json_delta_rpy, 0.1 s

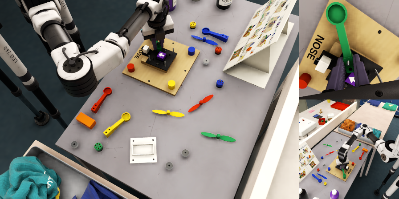R 577 164 62, 0 0 -100, 71 70 0, 16. Base. Camera 939 -442 896, -29 40 -87, 87 48 -7

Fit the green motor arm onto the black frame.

{"arm": {"position": {"x": 0.2, "y": 0.2, "z": -1.8}, "rotation": {"roll": -0.3, "pitch": -0.4, "yaw": 0.0}, "grip": 0.00}}
